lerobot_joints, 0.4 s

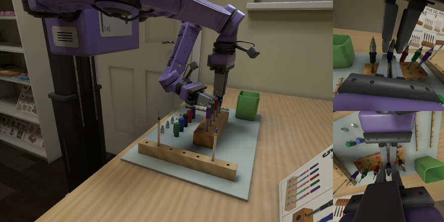R joints 91 17 80 80 -57 -97 -79, 531 -23 139, -1 0 -100, 15 99 0, 20. L joints 101 -5 32 106 -29 96 120, 526 -21 95, 93 -29 -21, -30 -95 0, 12. Torso joints 765. Base. Camera 630 -701 333, -36 86 -37, 92 39 2
{"right_j1.pos": 91.3, "right_j2.pos": 17.0, "right_j3.pos": 79.7, "right_j4.pos": 80.3, "right_j5.pos": -57.3, "right_j6.pos": -96.8, "right_j7.pos": -79.3, "right_grip.pos": 21, "left_j1.pos": 100.8, "left_j2.pos": -4.8, "left_j3.pos": 31.5, "left_j4.pos": 106.2, "left_j5.pos": -28.5, "left_j6.pos": 96.1, "left_j7.pos": 120.2, "left_grip.pos": 12, "t1.pos": 765.2, "forward.pos": 0.0, "left.pos": 0.0, "turn_left.pos": 0.0}

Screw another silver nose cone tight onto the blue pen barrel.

{"right_j1.pos": 88.7, "right_j2.pos": 17.7, "right_j3.pos": 83.1, "right_j4.pos": 80.8, "right_j5.pos": -59.6, "right_j6.pos": -99.0, "right_j7.pos": -104.0, "right_grip.pos": 21, "left_j1.pos": 100.7, "left_j2.pos": -4.8, "left_j3.pos": 31.6, "left_j4.pos": 106.1, "left_j5.pos": -28.5, "left_j6.pos": 96.1, "left_j7.pos": 120.2, "left_grip.pos": 0, "t1.pos": 764.6, "forward.pos": 0.0, "left.pos": 0.0, "turn_left.pos": 0.0}
